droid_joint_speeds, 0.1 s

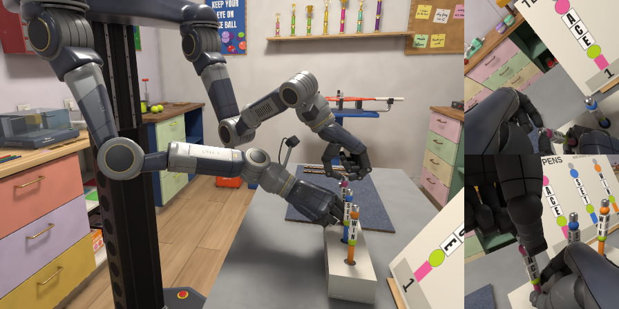R joints -18 32 -40 53 -38 -34 124, 597 154 77, 38 65 -66, 91 -40 14, 0, tips 16 35 124, 16 56 126, 7 44 64, -10 42 57, -22 41 52. L joints -4 33 -12 81 -17 -85 40, 595 161 159, 1 0 -100, -89 -45 0, 6, tips 19 -32 106, 18 -60 108, 6 -45 79, -10 -41 70, -22 -39 63. Torso joints 667. Base. Camera 826 -493 412, -64 72 -28, 75 66 -2

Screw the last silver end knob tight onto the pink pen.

[0.00, 0.00, 0.00, 0.00, 0.00, 0.00, 0.00, 1.00, 0.000, 0.000, 0.000, 0.000, 0.000, 0.000, 0.000, 0.000, 0.000, 0.000, 0.000, 0.000, 0.000, 0.000, 0.000, 0.00, 0.00, 0.00, 0.00, 0.00, 0.00, 0.00, 1.00, 0.000, 0.000, 0.000, 0.002, 0.010, -0.001, 0.000, 0.000, 0.000, 0.000, 0.000, 0.000, 0.000, 0.000, 0.000, 0.000, 0.000, 0.000, 0.00]
